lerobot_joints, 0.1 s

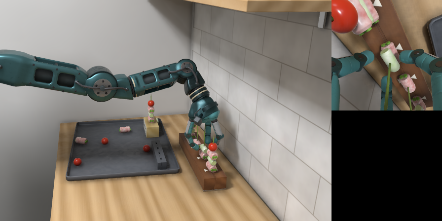R joints -4 66 35 -37 -79 -113, 726 -17 94, 10 -1 -99, -49 87 -5, 44, tips 0 -30 153, 26 15 153, -26 15 153. Torso joints 633. Base. Camera 355 -980 587, 22 91 -35, 97 -24 1
{"j1.pos": -4.4, "j2.pos": 66.1, "j3.pos": 35.5, "j4.pos": -37.1, "j5.pos": -78.7, "j6.pos": -113.5, "grip.pos": 30, "thumb_x.pos": 0.0, "thumb_y.pos": -30.3, "thumb_z.pos": 152.5, "index_x.pos": 26.3, "index_y.pos": 15.2, "index_z.pos": 152.6, "middle_x.pos": -26.0, "middle_y.pos": 15.0, "middle_z.pos": 152.7, "t1.pos": 633.1, "forward.pos": 0.0, "left.pos": 0.0, "turn_left.pos": 0.0}

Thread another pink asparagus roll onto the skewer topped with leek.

{"j1.pos": -4.4, "j2.pos": 67.8, "j3.pos": 39.2, "j4.pos": -36.6, "j5.pos": -83.1, "j6.pos": -116.8, "grip.pos": 34, "thumb_x.pos": 0.0, "thumb_y.pos": -32.9, "thumb_z.pos": 152.6, "index_x.pos": 29.0, "index_y.pos": 16.3, "index_z.pos": 152.7, "middle_x.pos": -29.0, "middle_y.pos": 16.7, "middle_z.pos": 153.0, "t1.pos": 633.2, "forward.pos": 0.0, "left.pos": 0.0, "turn_left.pos": 0.0}
